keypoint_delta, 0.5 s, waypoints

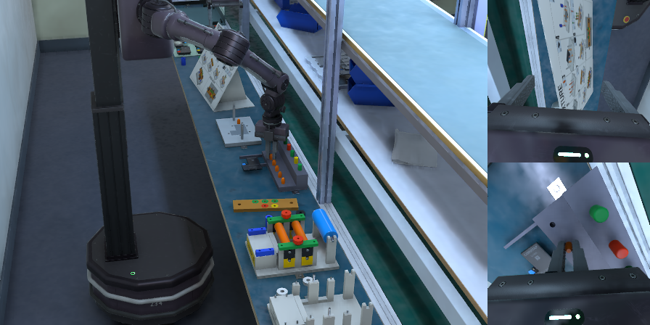R 96 1203 2263, 0 100 0, 95 0 -32, 11. L -76 922 2888, 0 100 0, -99 0 -11, 110. Base. Camera 1238, 0 48 88, 100 0 0

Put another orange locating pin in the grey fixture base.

R485463546511500497490500504 L500500499 B500500500
